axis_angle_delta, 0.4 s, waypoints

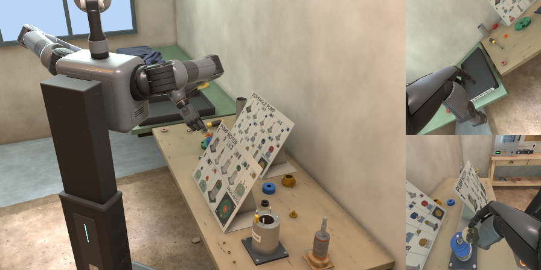R 497 -178 979, 37 -45 -81, -86 -49 -12, 2, tips 17 34 123, 25 61 124, 6 45 64, -14 43 56. L 601 419 1054, 13 16 -98, -82 57 -1, 49, tips 16 -1 124, 28 -91 125, 6 -44 75, -13 -41 66. Base. Camera -1019 -917 1857, 79 39 -48, 43 -90 -2

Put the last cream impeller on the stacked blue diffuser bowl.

right position: 0.9 -0.7 0.2; rotation: -0.39 0.84 -0.37 1.1; gripper: 0.0; thumb: 0.3 1.0 -0.3; index: -0.1 -1.1 -0.4; ring: 0.0 0.0 0.0
left position: 0.0 0.0 0.0; gripper: 5.0; thumb: 0.0 0.0 0.0; index: 0.0 0.1 0.0; middle: 0.0 -0.1 0.0; ring: 0.0 0.0 0.0
base: 0.0 0.0 0.0
